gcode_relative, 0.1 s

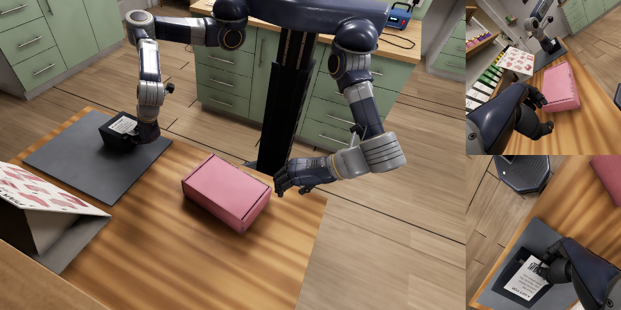R 464 -365 948, -4 -85 -53, 3 53 -85, 0, tips 15 41 124, 21 54 125, 4 54 125, -13 49 122, -27 52 110. L 516 195 1037, 3 -14 -99, -20 97 -14, 36, tips 15 -21 124, 21 -72 125, 4 -73 125, -13 -73 121, -28 -75 109. Base. Camera 972 226 1609, -62 -28 -73, -44 90 4

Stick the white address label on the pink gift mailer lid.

T1 G91 G1 X0.0 Y-0.9 Z4.1
T2 G91 G1 X0.0 Y0.0 Z0.0 A0.0 B0.0 C0.0 S36.7
